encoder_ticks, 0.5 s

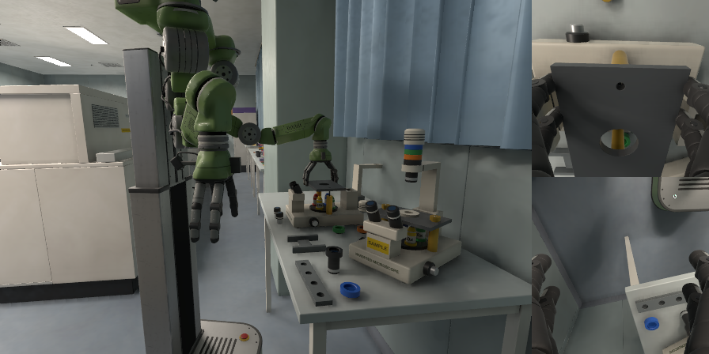R joints 59 -52 87 75 125 142 -24, 232 -446 1006, 0 0 -100, 0 100 0, 126, tips 18 -74 147, 18 74 147, -18 74 147, -18 -74 147. L joints 9 -20 71 53 135 129 -42, 481 258 958, 1 -2 -100, 97 24 1, 113, tips 18 64 147, 18 -64 147, -18 -64 147, -18 64 147. Torso joints 824. Base. Camera 410 -980 1195, -14 98 -17, 99 14 -2
2716,1452,3035,2906,3467,3661,1775,126,18,-74,147,18,74,147,-18,74,147,-18,-74,147,2155,1823,2852,2646,3585,3515,1574,113,18,64,147,18,-64,147,-18,-64,147,-18,64,147,824,0,0,2048

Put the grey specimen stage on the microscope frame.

2716,1453,3034,2906,3468,3660,1775,126,18,-74,147,18,74,147,-18,74,147,-18,-74,147,2157,1827,2828,2652,3605,3491,1588,98,18,11,142,18,13,129,-18,12,130,-18,-13,129,824,0,0,2048
